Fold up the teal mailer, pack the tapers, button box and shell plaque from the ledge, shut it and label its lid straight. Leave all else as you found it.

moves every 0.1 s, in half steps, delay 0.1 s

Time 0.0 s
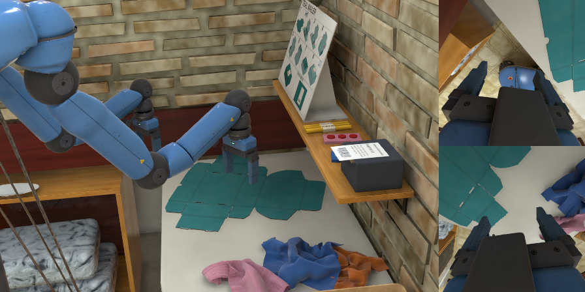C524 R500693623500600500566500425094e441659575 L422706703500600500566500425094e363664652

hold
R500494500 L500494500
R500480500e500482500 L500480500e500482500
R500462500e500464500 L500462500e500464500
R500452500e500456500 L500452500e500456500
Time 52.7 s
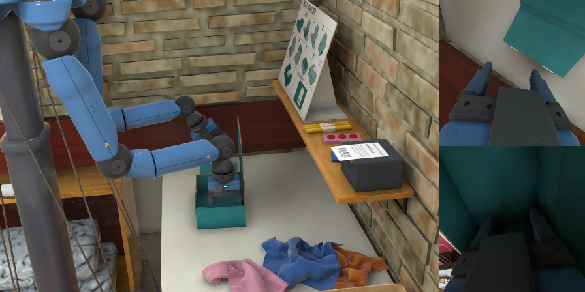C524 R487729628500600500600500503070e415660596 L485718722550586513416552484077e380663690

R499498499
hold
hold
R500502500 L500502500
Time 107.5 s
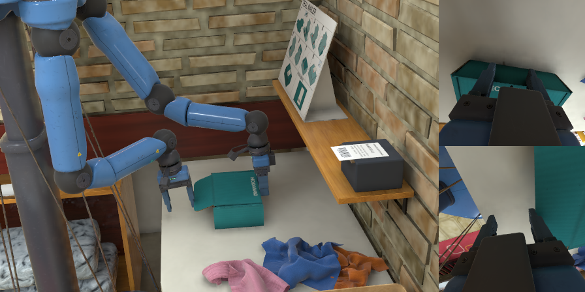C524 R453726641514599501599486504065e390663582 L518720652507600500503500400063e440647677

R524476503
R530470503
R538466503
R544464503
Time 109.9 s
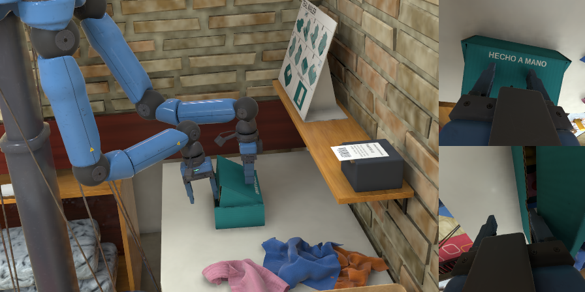C524 R471720641514599501599486504066e400663591 L507709652500600500503500400063e431652679

L492520500
R503496500 L492522500
R503486500
R503474500 L494516500
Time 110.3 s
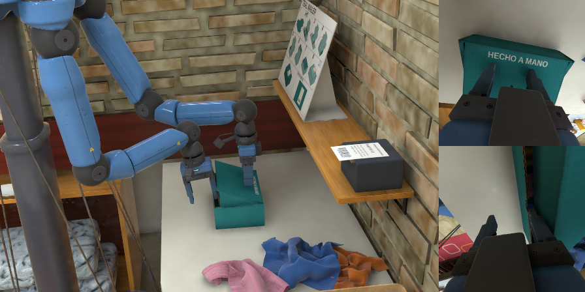C524 R470719641514599501599486504065e400663591 L506711652500600500503500400063e431653679

R489466500 L494518500
R477458495501500499485 L494522500
R476446473500500492500 L494526500
R485434445499500486464 L497524500
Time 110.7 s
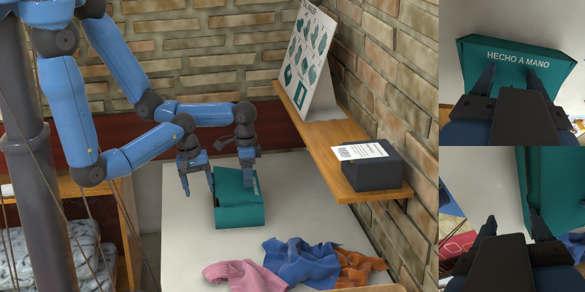C524 R467710639517599501599483504066e396663588 L505714652500600500503500400063e430653679

R506428429501500484500 L497520500
R530428421501500482500 L500514500
R552428417499498483500 L500498500
R566430417499498483500 L499480504499500499466
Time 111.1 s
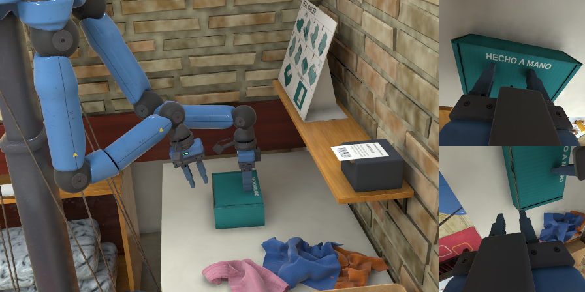C524 R472694622529596502596471504030e389663584 L505715652500600500503500400063e430653679

R573432421499500483500 L498454520493500496500
R575432422499500483500 L494434538486500492500
R573430421499500483500 L490424548483500489500
R572428422499500483512 L490422548483502489500
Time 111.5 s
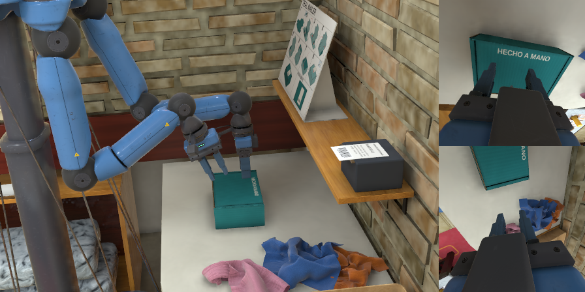C524 R488680605541591503591459504030e396663587 L504702659506599491503491400046e424657685

R573428421499500483500 L494438538487502491500
R575428419499500480500 L497458527490500493500
R575428419499500480500 L499480513
R571426421499500480500 L500494503
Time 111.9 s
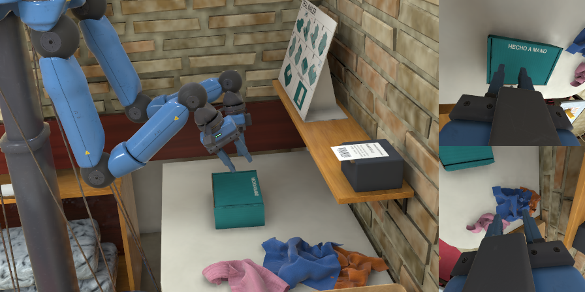C524 R502666590551586504586449505042e406662587 L502692665511598483502483402029e421658688

R568424421499500480500 L500498500
R566422423501498479500
R565420421501498479500
R565420421501500479500
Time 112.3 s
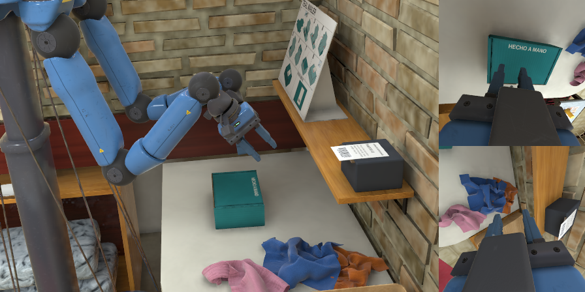C524 R520647571565576505576435505042e425657579 L502692665511598483502483402029e421658688

R565420421501500479500
R564422423501500479500
R564420423501500479500
R561422426501500479500
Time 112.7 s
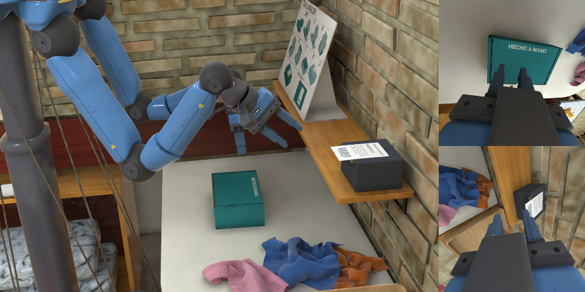C524 R534629553576565506565424505042e438650569 L503692665511598483502483402029e421658688

R547438440501500482500
R531458461501500487500
R515478481
R504492496
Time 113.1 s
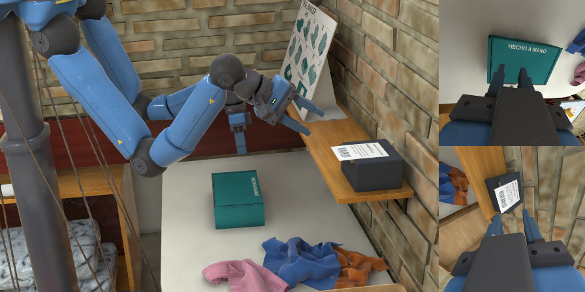C524 R542619544582557507557418505042e444644563 L503692665511598483502483401029e421658688

hold
hold
hold
hold
R516530504501500484500
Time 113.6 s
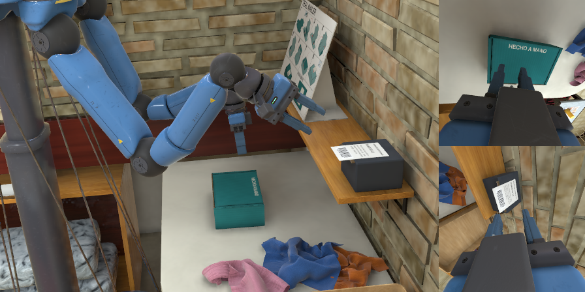C524 R542619544582557507557418505042e444644563 L503692665511598483502483402029e421658688

R531562507502500469500
R540578507503500462500
R543574507504500460500
R536554506502500472500
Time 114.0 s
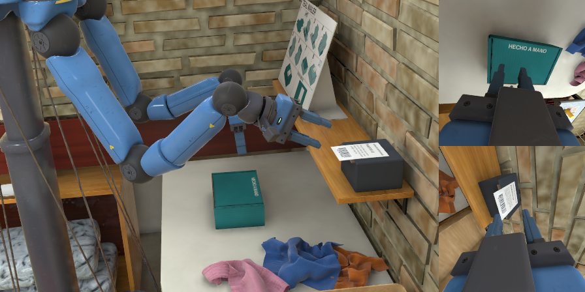C524 R549632545592538508538408503042e432653569 L502692665511598483502483402029e421658688

R530530503
R530514503
R528510502500500497460
R516506501501500499460
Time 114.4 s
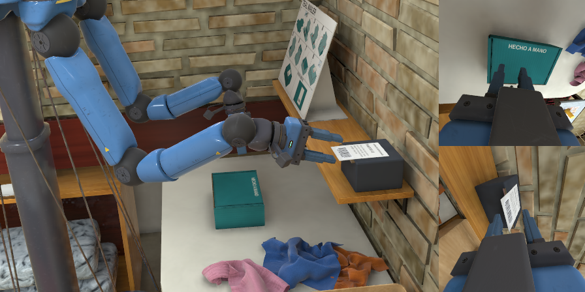C524 R556638546595529508529404503042e433653570 L503692665511598483502483402029e421658688

R504500501500500500460
hold
R499498501500500500469
hold
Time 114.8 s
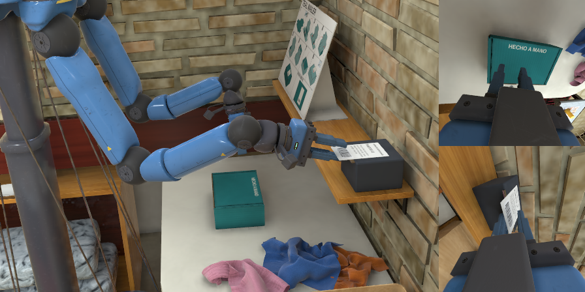C524 R557639546595529508529404503009e433652570 L502692665511598483502483402029e421658688

R500500500
R500500500
hold
hold
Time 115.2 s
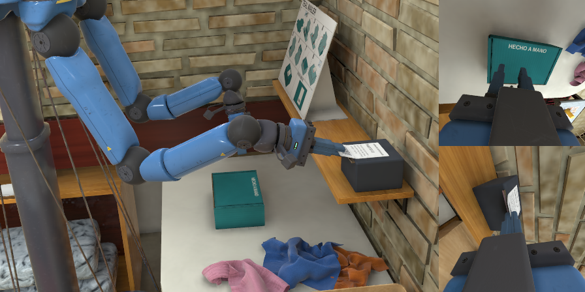C524 R557639546595529508529404503000e433652570 L502692665511598483502483402029e421658688

R501492501499500504500
R503482500499500507500
R506468500500500508500
R510458501499500510500
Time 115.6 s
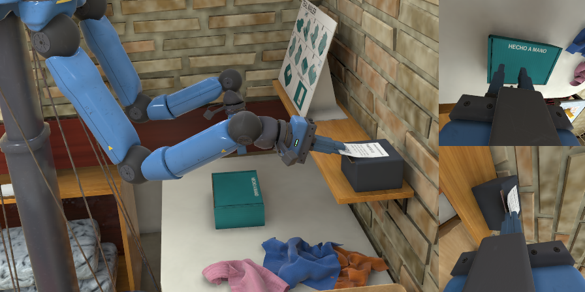C524 R558637546594533508532405503000e436651569 L502692665511598483502483402029e421658688

R513446501499500510500
R510440501500500508500
R500434500500500503500
R487436499500500497500
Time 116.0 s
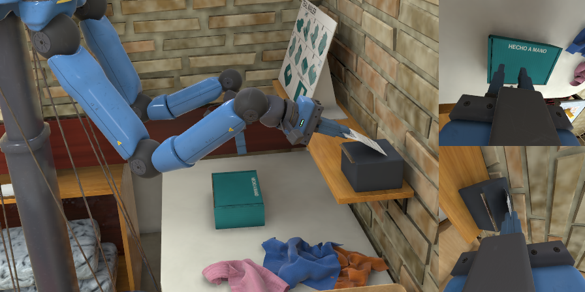C524 R560625546592539508538408503000e444645566 L503692665511598483502483402029e421658688

R452462496
R416492493501500496500
R396520491500500494500
R391540491
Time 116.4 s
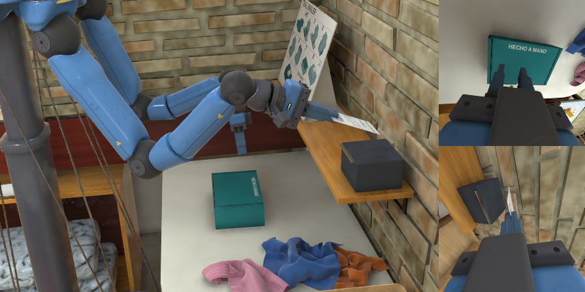C524 R547619545593536508536407503000e435651566 L503692665511598483502483402029e421658688

R403566492500500497500
R421590497
R431600512
R437600529
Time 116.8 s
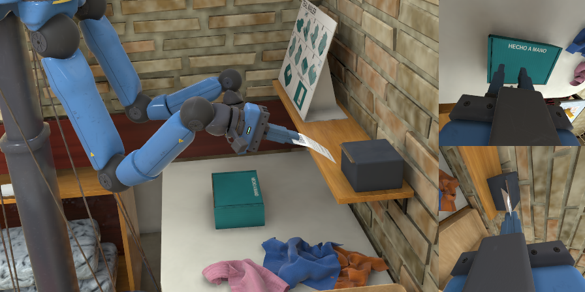C524 R527634544594534507534406503000e413661575 L502692665511598483502483402029e421658688

R443586553
R445572577
R450556595500502500500
R454546605
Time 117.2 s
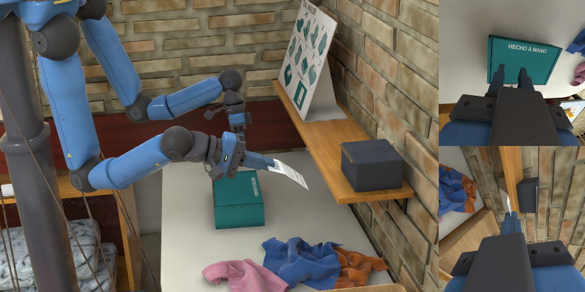C524 R515652558594534507534406503000e391663587 L503692665511598483502483402029e421658688

R457542608
R459540606
R459538606501502499500
R459538609
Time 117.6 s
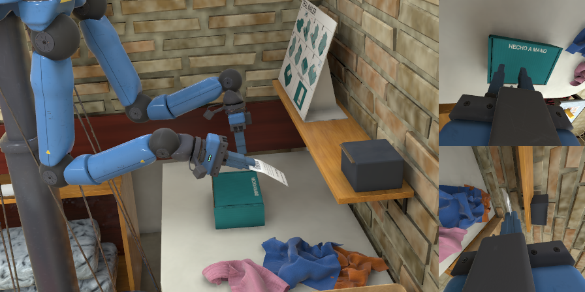C524 R505662581594534506534406503000e371661588 L503692665511598483502483402029e421658688

R461536606
R463536602501500501500
R466538605
R469540607500500500500
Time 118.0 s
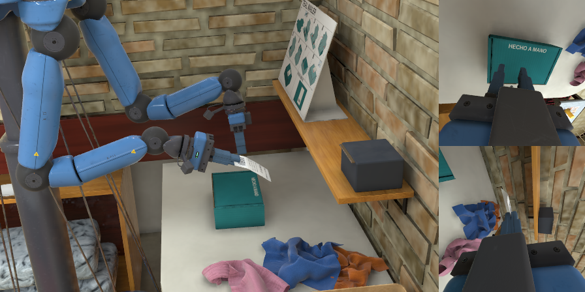C524 R497670604594534505534406502000e367659576 L502692665511598483502483402029e421658688

R474544610
R480548610
R488554609
R495560605
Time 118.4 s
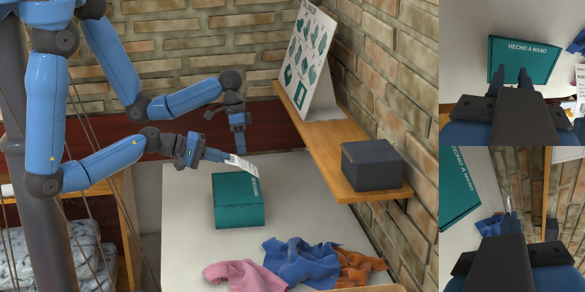C524 R491680628594534504534406502000e379661572 L502692665511598483502483401029e421658688

R499558578
R499556545
R498550520501500501500
R499544507
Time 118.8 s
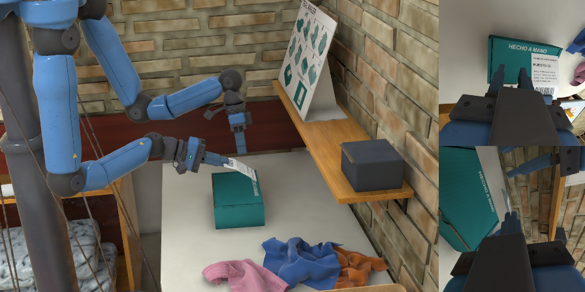C524 R491693643594534504534406502000e387663578 L503692665511598483502483402029e421658688

R500528500
R500510497
hold
hold
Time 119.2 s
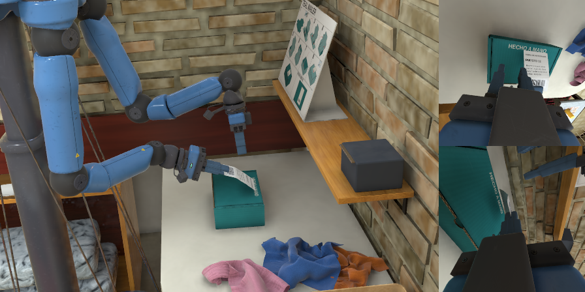C524 R491698643594534504534406502000e387663578 L502692665511598483502483402029e421658688

hold
hold
R499516499
R494532497
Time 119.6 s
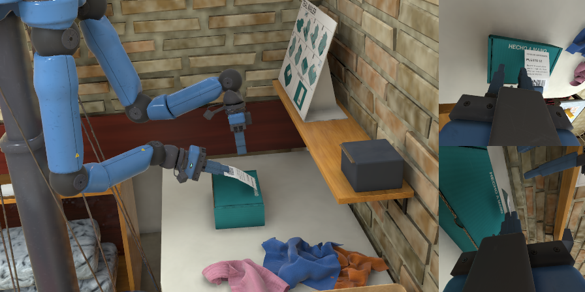C524 R491698643594534505534406501000e387663579 L502692665511598483502483402029e421658688

R490538499499500501500
R487538499499500504500 L500502497
R487534499499500507500 L499514475504500504500
R486532501500500508500 L498528446512500508500
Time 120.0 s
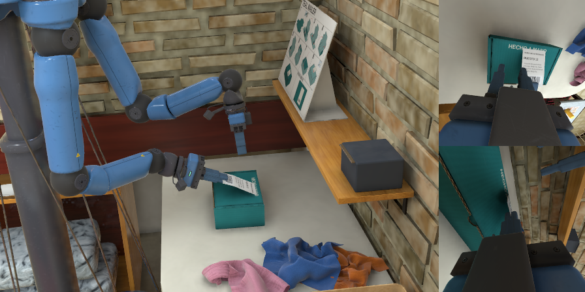C524 R488706643593536504536407502000e388663579 L503693664510598483502483401029e422658687

R487530499500500508500 L496538425517498511500
R491526497500500506500 L497544418519498512500
R496514499 L496548434516498509500
L495550455510498507500
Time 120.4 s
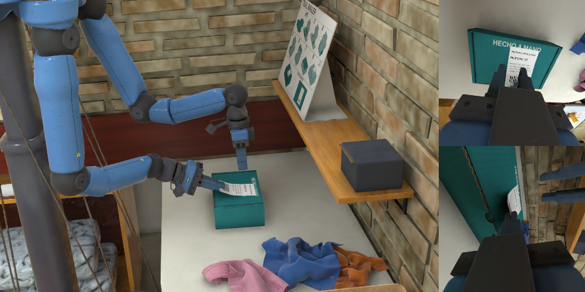C524 R486712643591540504540408502000e388663579 L502701650503600494504494400029e426655681

L496546477506500503500
L498540493
L497536500
L497532500
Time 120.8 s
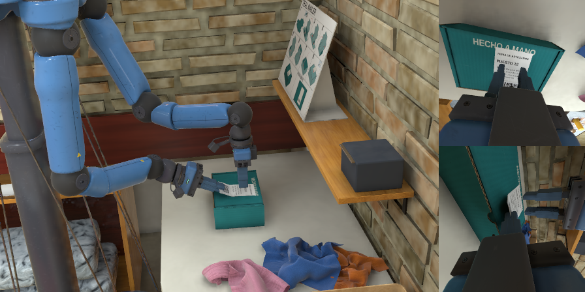C524 R486712643591540504540409502000e388663579 L501712644500600500504500400029e429653677

L497526500
R500500500500500500512 L500520500
R501496501 L499516501
R503490500
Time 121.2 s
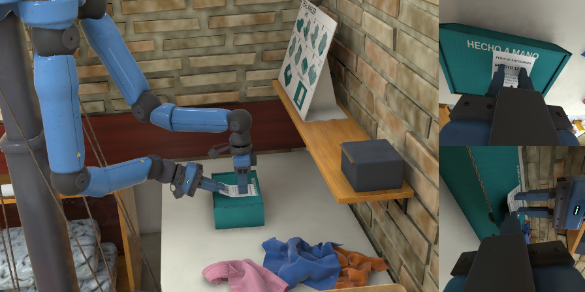C524 R486713643591541504541409502000e388663579 L501716644500600500504500400029e429653677

hold
R499498499499500501500
R493500499499500507500
R484500494499500516500
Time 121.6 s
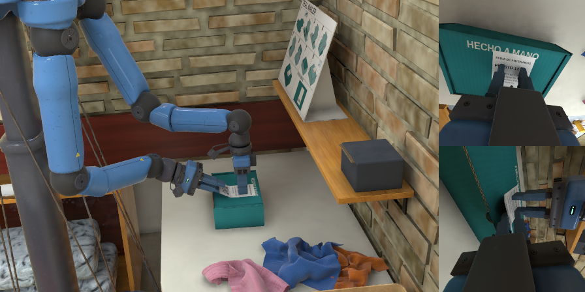C524 R486711643591541504541409502012e388663579 L501716644501600500504500400029e428653677

R474500484500500527500
R466498472500500533500 L500512500
R467490453498500528500 L500502500
R473480432499500521538 L497494500
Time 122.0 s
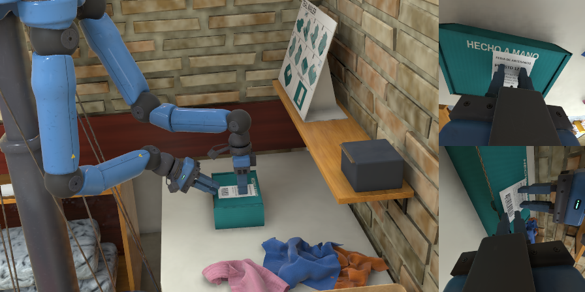C524 R479711638581558504558419503012e382662573 L501716644501600500504500400029e428653677

R480470421501500517500 L486486501
R483462419499500513500 L469484498
R487456420499500510500 L449492499
R493456422499502507500 L441500499
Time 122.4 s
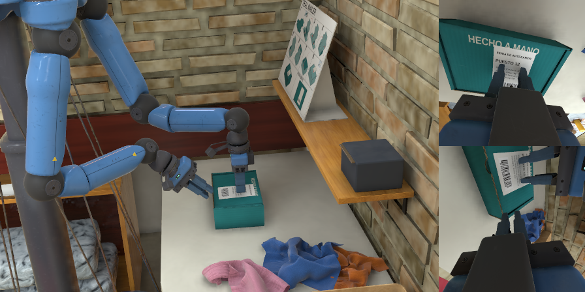C524 R476705623574567504567426503012e373659567 L498714644500600500504500400029e425655678

R496464439499502504500 L457510499
R498476458 L482518499
R502490477499500501500 L496520499
L500518500
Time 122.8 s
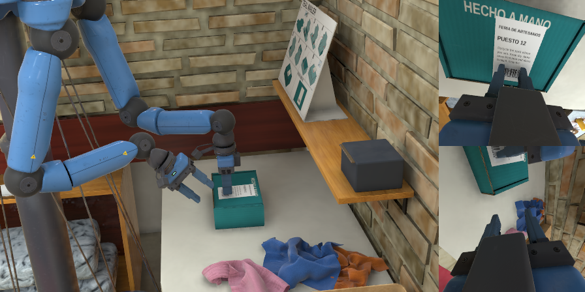C524 R474697609571570503570429503050e362656570 L489716643500600500504500400029e418658680

R501500499
L500514500
hold
hold
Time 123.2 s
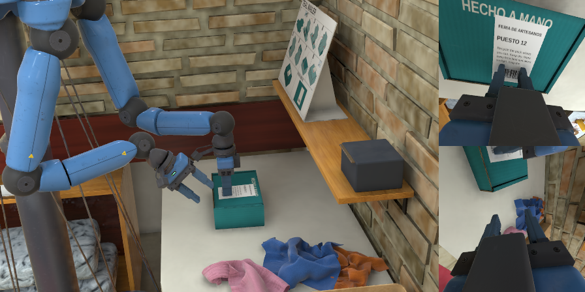C524 R474697609571571503570429503050e362656570 L489716643501600500504500400029e418658680

hold
hold
R504502498
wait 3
L500490500
L503466503500500503531
L512446511497500497500
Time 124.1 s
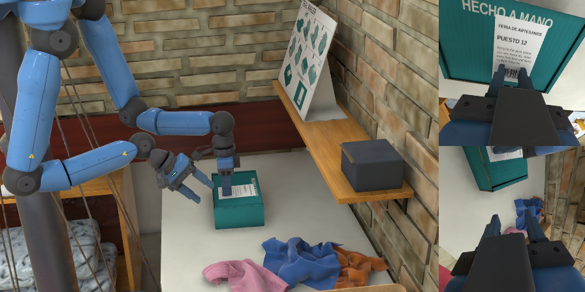C524 R474697608571571503571429503050e362656570 L489714643500600500504500400029e418658680

R500498500 L518438522494500495500
L528438537493500490500
L543436551491500486500
L547440558490502485500
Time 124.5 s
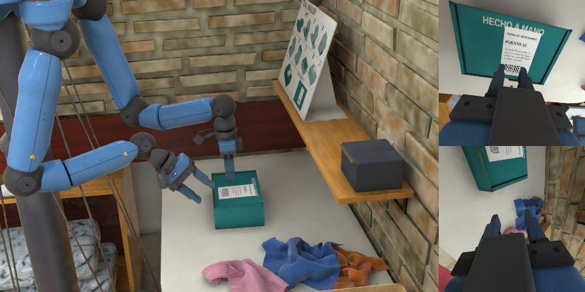C524 R474697608571571503571429503050e362656570 L494701650506600495504495400029e418658683

L549442556488502483500
L538454544490500488500
L525468529494500492500
L512484514
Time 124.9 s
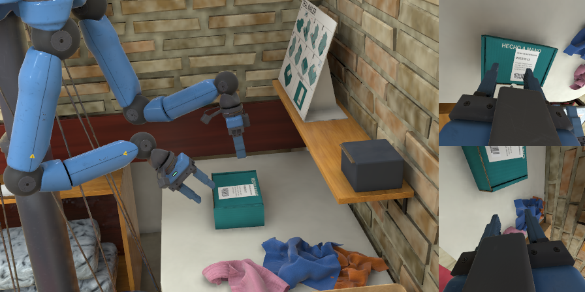C524 R475697608571571503571429503050e362656570 L503690661516598487502487401060e420658687

L504496504
hold
hold
hold
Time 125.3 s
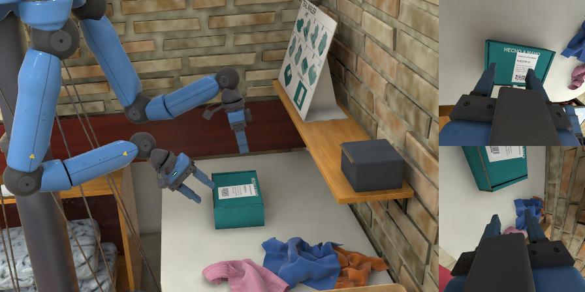C524 R475697608571571503571429503050e362656570 L504688662517598487502486401060e421658687

hold
hold
hold
hold
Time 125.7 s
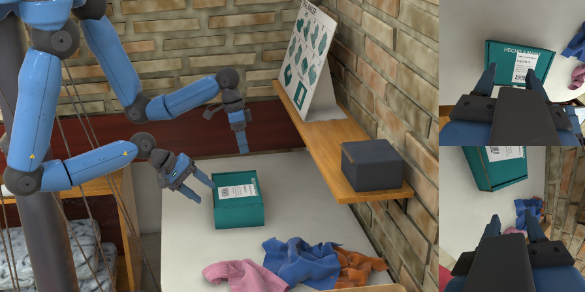C524 R475697608571571503571429503050e362656570 L504689662517598487502486401060e421658687

hold
hold
hold
hold
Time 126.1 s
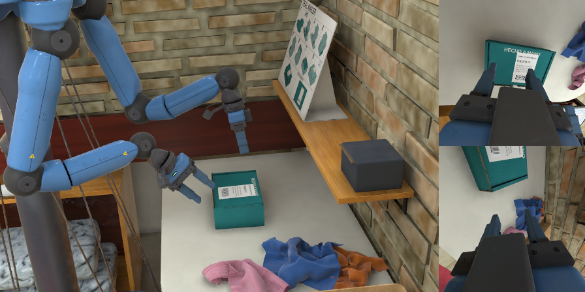C524 R475697608571571503571429503050e362656570 L504689662517598487502486401060e421658687

done
